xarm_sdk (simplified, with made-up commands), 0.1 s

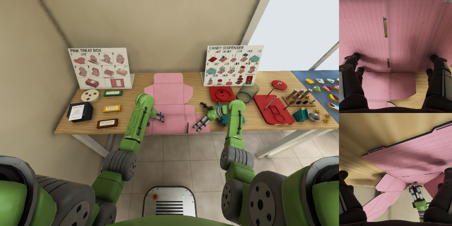R 584 -195 874, 25 66 -71, -94 35 0, 126, tips 18 -101 127, 18 103 128, -18 101 129, -18 -103 128. L 569 124 864, 21 1 -98, -1 100 0, 126, tips 18 83 142, 18 -83 141, -18 -83 142, -18 83 141. Base. Head 0 55. Camera 102 -3 1601, 57 0 -82, 0 -100 0
right.set_servo_cartesian([584.0, -195.1, 874.3, -180.0, 45.1, -110.7])
right.set_gripper_position(850)
right.move_thumb(18.2, -100.5, 127.2)
right.move_index(18.4, 103.2, 127.9)
right.move_middle(-18.4, 101.3, 129.2)
right.move_ring(-18.4, -102.6, 128.4)
left.set_servo_cartesian([569.0, 124.4, 863.8, 179.7, 12.0, -179.7])
left.set_gripper_position(850)
left.move_thumb(18.1, 82.6, 141.7)
left.move_index(18.4, -82.8, 141.3)
left.move_middle(-18.4, -82.7, 141.9)
left.move_ring(-18.4, 83.3, 141.5)
base.move(0.0, 0.0, 0.0)
head.move(0.0, 54.9)

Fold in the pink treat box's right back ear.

right.set_servo_cartesian([587.6, -185.4, 874.4, -180.1, 45.1, -101.3])
right.move_thumb(18.2, -100.9, 126.8)
right.move_index(18.4, 101.9, 128.1)
right.move_middle(-18.4, 102.3, 128.3)
right.move_ring(-18.4, -102.8, 128.3)
left.set_servo_cartesian([566.8, 127.5, 853.3, 177.7, 11.9, -180.1])
left.move_thumb(18.2, 78.7, 143.5)
left.move_index(18.4, -61.4, 149.1)
left.move_middle(-18.4, -83.3, 141.5)
left.move_ring(-18.4, 83.6, 141.4)
